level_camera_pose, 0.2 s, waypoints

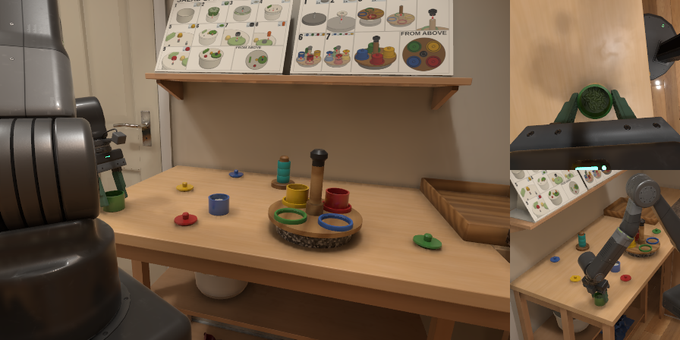R -361 277 737, 26 96 -9, -32 0 -95, 54. Base. Camera 1168, 1 25 97, 100 -3 0
R410569434526596491468500405054 B500500500

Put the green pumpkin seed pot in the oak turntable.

R410565434526596491468500405044
